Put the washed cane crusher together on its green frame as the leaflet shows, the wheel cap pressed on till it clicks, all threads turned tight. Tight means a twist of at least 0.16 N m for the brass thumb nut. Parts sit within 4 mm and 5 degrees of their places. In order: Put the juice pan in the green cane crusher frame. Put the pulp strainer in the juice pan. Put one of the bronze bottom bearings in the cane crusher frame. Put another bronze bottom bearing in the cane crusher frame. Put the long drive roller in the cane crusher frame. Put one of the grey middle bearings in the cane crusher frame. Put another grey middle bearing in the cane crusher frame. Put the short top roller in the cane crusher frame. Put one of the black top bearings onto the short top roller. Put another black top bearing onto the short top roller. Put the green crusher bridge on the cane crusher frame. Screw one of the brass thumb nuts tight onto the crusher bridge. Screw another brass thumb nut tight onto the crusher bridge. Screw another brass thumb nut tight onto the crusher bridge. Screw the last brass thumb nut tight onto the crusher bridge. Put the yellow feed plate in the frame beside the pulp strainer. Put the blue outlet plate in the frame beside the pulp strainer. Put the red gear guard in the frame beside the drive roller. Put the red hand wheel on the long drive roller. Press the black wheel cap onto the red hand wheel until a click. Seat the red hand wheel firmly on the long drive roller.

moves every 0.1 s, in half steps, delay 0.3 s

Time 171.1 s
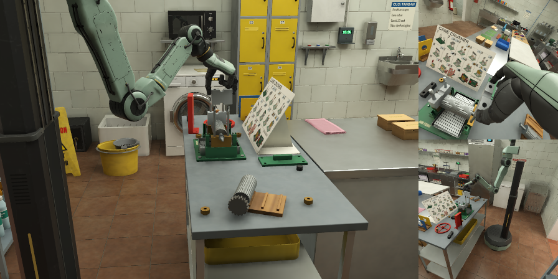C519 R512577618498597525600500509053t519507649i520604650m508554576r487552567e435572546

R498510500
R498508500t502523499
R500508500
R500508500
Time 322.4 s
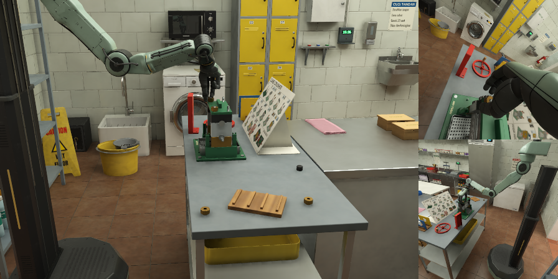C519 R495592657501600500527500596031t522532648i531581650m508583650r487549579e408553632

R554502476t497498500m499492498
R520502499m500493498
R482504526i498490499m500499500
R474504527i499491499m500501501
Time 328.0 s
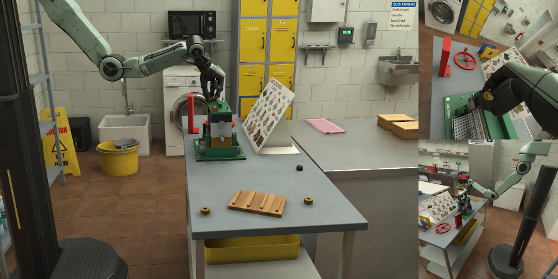C519 R501593658500600500562500578018t516536648i531572649m507575650r486552567e403556634

R502500500500520498500
Rt518534486
hold
hold
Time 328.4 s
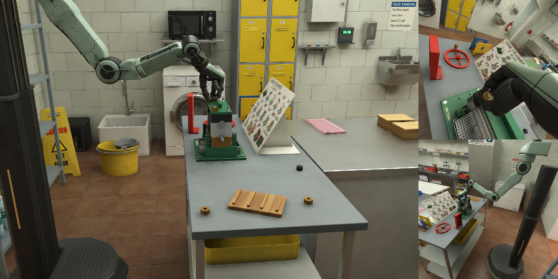C519 R501593658500600500575500567017t513537648i531572650m507574650r486552567e399559635

R502500500500500500500t520534486i496484493
hold
hold
Rt521535486
R502500500500502500500t515527491i497487495m500487494
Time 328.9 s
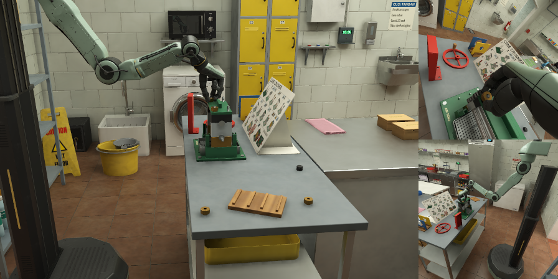C519 R501593658500600501575499567017t514537648i531573649m507574650r486552567e399560635

R502500500498494500500t506509498i499496499m500495498
R502500500498482500500t500499500i500501500m500501500
R502500498500468500500
R502500498500454502500i500501500m500501500
R502500500500438502500t500500499i500501500m500501500
R500500500500426500500t500498500i500502500m500503500
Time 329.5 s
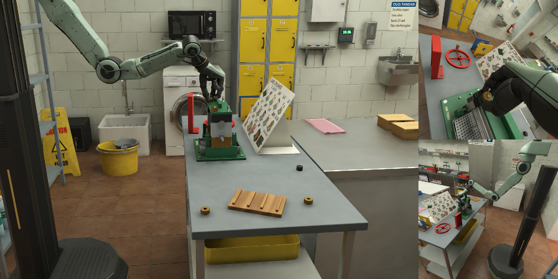C519 R501593658501600500567500574021t514535648i531574649m507575650r486552567e402557634

R500498500500428500500t501495500i499507500m500506500r500498504
R500498500500438502500t504495501i499508500m501505500r500497507
R500498500502444502500t504497500i499505500r500497508
R500500500502448500500t503500500i500501500m501501500r500499507
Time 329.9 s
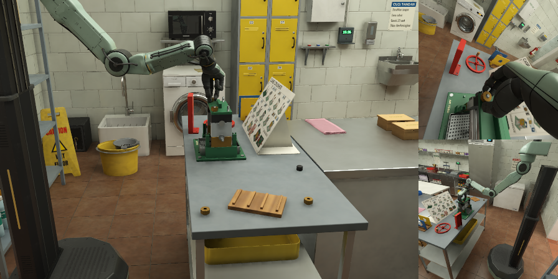C519 R501593658501600499532500595024t514533648i532576650m507577650r486552567e411550632

R500498500500464500500t502501500m500501500r500500505
hold
Rr500500502
hold
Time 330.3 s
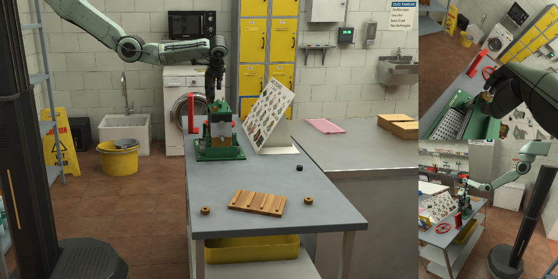C519 R501593658500600500488500599034t518529648i530583650m508581650r487549576e424536632

Rm500499500
Rt500504500i500497500m500496500
Ri500496500m500495500
Rt500504500m500495500
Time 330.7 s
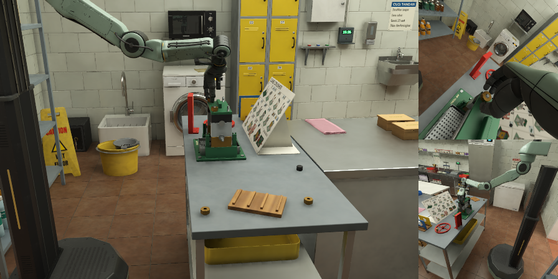C519 R501593658500600500482500598033t519530648i531582650m508582650r487549579e426533632

Rt500503500i500496500m500495500
Rt500499500i500496500m500495500
Ri500496500m500495500
Rt501500500i500501500m500499499
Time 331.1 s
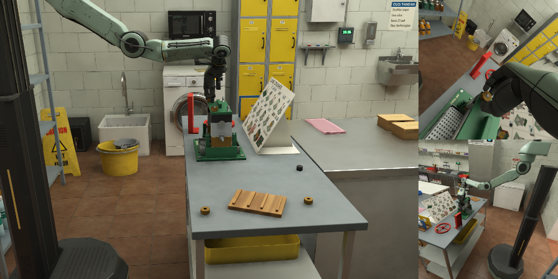C519 R501593658500600500482500598026t519533648i531579650m508577650r487549579e426533632

Rt501512498i499496499m500495498r500500499
Rt502525493i498490497m500490495r500500496
Rt503535487i498484494m499483492
Rt503528490i498487495m499486493r500500496
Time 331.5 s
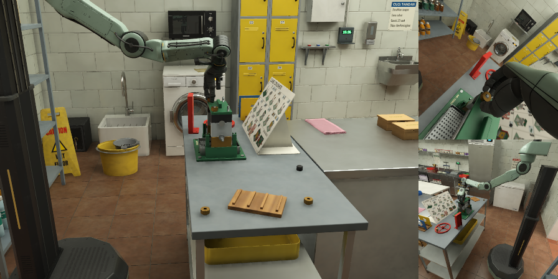C519 R501593658500600500482500598023t519532649i531576650m508574650r487549579e426533632

Rt502522493i498490497m499488495r500500497
Ri498490497m500489495r500500497
Rr500501497
Rr500501497
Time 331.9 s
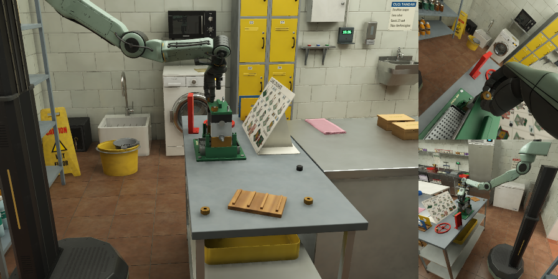C519 R501593658500600500482500598019t520536648i531575649m507573649r487549575e426533632

R500500500500518500500t501522493r500501497
R498500500500542500500
R498498500500554500500t502524492i499489496m499488495r500501497
R500498502500544498500t505527491i498488496m499485494
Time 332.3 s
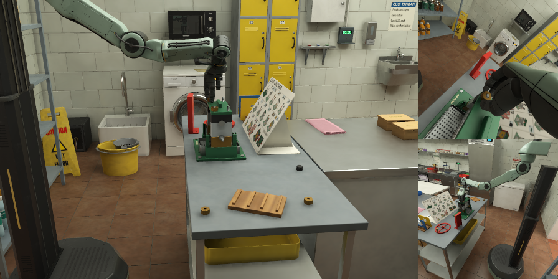C519 R501593658500600500482500598019t520536648i530575649m508573649r487550571e426533632

R502500502500522498500t509530489i498487496m499482492r500501498
Rt511531488m499481491
Rt512532488i498488496
R502498500500500500500
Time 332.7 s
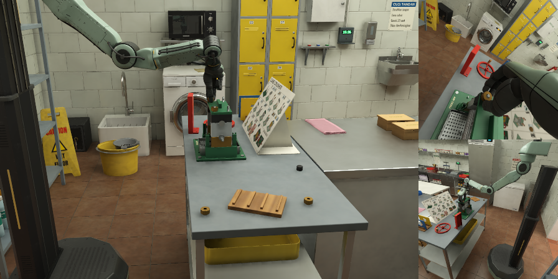C519 R501593658500600500516500599018t513537648i531573649m508575650r486551568e416546632

R502498500500506500500
R502500500500514500500
R502500500500522500500t513532487i497488495
R502500500500524500500
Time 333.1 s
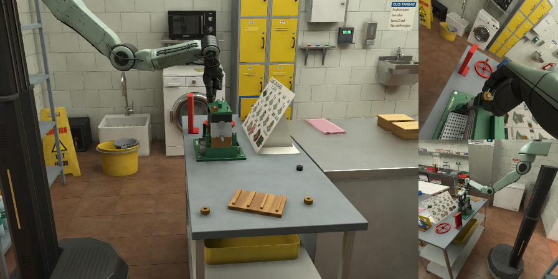C519 R501593658500600500517500599018t514537648i532572649m508575650r486551567e416546632

R502500500500524500500t515531488
R502498502498524500500
R502498502498526500500t517531488i496487495
R502498500500526498500
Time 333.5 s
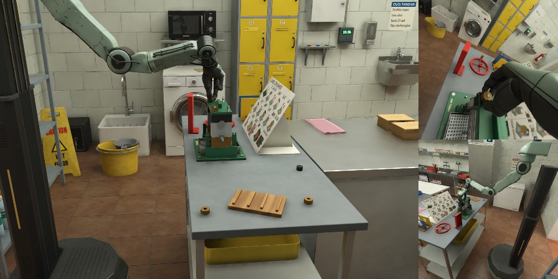C519 R501593658500600500533500594016t512538647i532572649m508575650r486551567e411550632

R500498502500524500500t518531488i496485495
R496500501500524500500t518532487m499486493
R495500503500524500500
R495498503498524500500t519531487i496483493m499489495
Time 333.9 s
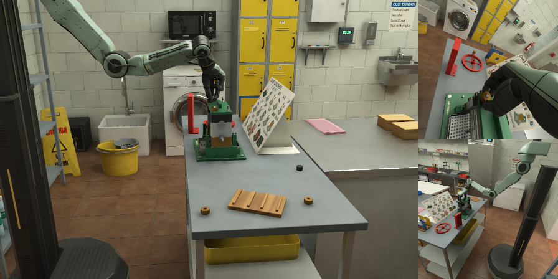C519 R502593657500600500549500587016t513538647i531574649m508571648r486551567e407554633

R495500503498526500500
R493500505500526500500
R491498509500524500500t519530488i497480493m500496499
R491498509500522502500i497479492m501500500
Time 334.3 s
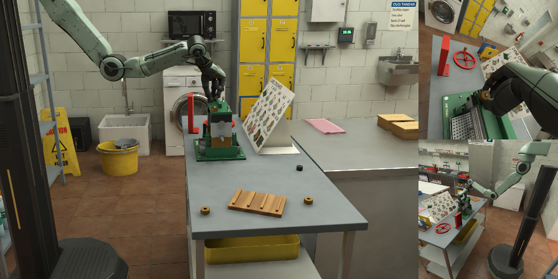C519 R502593657500600500562500578013t514539647i531576650m507567647r486551567e404556633

R490498511500518502500
hold
hold
R492498511t514522493i496483495
